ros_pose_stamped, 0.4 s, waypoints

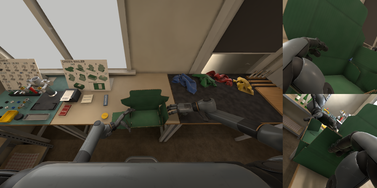R 434 -246 904, 5 36 -93, 10 93 37, 96, tips 17 -12 122, 29 102 125, 6 106 125, -18 107 121. L 404 59 873, 1 -94 -35, -92 13 -38, 96, tips 17 35 108, 30 -118 116, 6 -120 116, -19 -120 113. Base. Head 0 52. Camera 123 0 1547, 62 0 -79, 0 -100 0
right_pose: {position: {x: 0.4345, y: -0.2463, z: 0.9037}, orientation: {x: 0.052, y: 0.981, z: 0.186, w: 0.017}}
right_gripper: {position: 0.0960}
right_thumb: {thumb_x: 0.0170, thumb_y: -0.0124, thumb_z: 0.1220}
right_index: {index_x: 0.0287, index_y: 0.1022, index_z: 0.1247}
right_middle: {middle_x: 0.0056, middle_y: 0.1063, middle_z: 0.1246}
right_ring: {ring_x: -0.0180, ring_y: 0.1068, ring_z: 0.1211}
left_pose: {position: {x: 0.4045, y: 0.0595, z: 0.8729}, orientation: {x: 0.453, y: -0.685, z: 0.480, w: 0.309}}
left_gripper: {position: 0.0960}
left_thumb: {thumb_x: 0.0166, thumb_y: 0.0353, thumb_z: 0.1079}
left_index: {index_x: 0.0305, index_y: -0.1183, index_z: 0.1156}
left_middle: {middle_x: 0.0056, middle_y: -0.1200, middle_z: 0.1160}
left_ring: {ring_x: -0.0193, ring_y: -0.1200, ring_z: 0.1134}
base: {forward: 0.0000, left: 0.0000, turn_left: 0.000}
head: {pan: -0.001, tilt: 0.908}

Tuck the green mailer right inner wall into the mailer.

right_pose: {position: {x: 0.4356, y: -0.2462, z: 0.9031}, orientation: {x: 0.050, y: 0.982, z: 0.183, w: 0.015}}
right_thumb: {thumb_x: 0.0170, thumb_y: -0.0125, thumb_z: 0.1222}
right_index: {index_x: 0.0294, index_y: 0.1062, index_z: 0.1235}
right_middle: {middle_x: 0.0056, middle_y: 0.1073, middle_z: 0.1246}
right_ring: {ring_x: -0.0182, ring_y: 0.1070, ring_z: 0.1215}
left_pose: {position: {x: 0.4070, y: 0.0610, z: 0.8706}, orientation: {x: 0.457, y: -0.677, z: 0.479, w: 0.322}}
left_thumb: {thumb_x: 0.0166, thumb_y: 0.0263, thumb_z: 0.1129}
left_index: {index_x: 0.0304, index_y: -0.1143, index_z: 0.1176}
left_middle: {middle_x: 0.0056, middle_y: -0.1169, middle_z: 0.1180}
left_ring: {ring_x: -0.0183, ring_y: -0.1120, ring_z: 0.1184}
base: {forward: 0.0001, left: 0.0000, turn_left: 0.000}
head: {pan: -0.002, tilt: 0.908}
